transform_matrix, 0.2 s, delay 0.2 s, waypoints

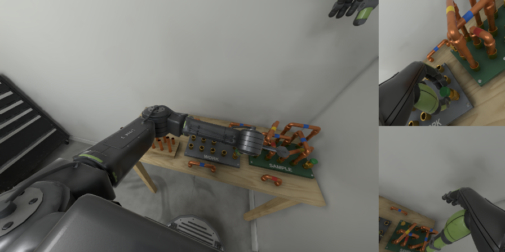R 551 -183 522, 0 0 -100, 100 -4 0, 96, tips 15 -12 123, 21 106 124, 4 106 125, -13 107 122, -28 104 102. L 457 -87 68, 0 0 -100, -100 2 0, 23, tips 15 -27 124, 24 -65 125, 6 -66 125, -10 -40 66, -21 -39 60. Base. Camera 99 24 559, 64 22 -74, 32 -95 0
right matrix: 0.037 0.999 -0.005 0.551 0.999 -0.037 -0.001 -0.183 -0.001 -0.005 -1.000 0.522; gripper: 0.096; thumb: 0.015 -0.012 0.123; index: 0.021 0.106 0.124; middle: 0.004 0.106 0.125; ring: -0.013 0.107 0.122; little: -0.028 0.104 0.102
left matrix: -0.018 -1.000 0.003 0.457 -1.000 0.018 0.004 -0.087 -0.004 -0.003 -1.000 0.068; gripper: 0.023; thumb: 0.015 -0.027 0.124; index: 0.024 -0.065 0.125; middle: 0.006 -0.066 0.125; ring: -0.010 -0.040 0.066; little: -0.021 -0.039 0.060
base: 0.000 0.000 0.000

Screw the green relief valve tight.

right matrix: 0.037 0.999 -0.005 0.551 0.999 -0.037 -0.003 -0.183 -0.003 -0.005 -1.000 0.522
left matrix: -0.044 -0.999 0.003 0.457 -0.999 0.044 0.004 -0.087 -0.004 -0.002 -1.000 0.068; gripper: 0.019; thumb: 0.015 -0.029 0.124; index: 0.024 -0.061 0.125; middle: 0.007 -0.064 0.125; little: -0.021 -0.039 0.059
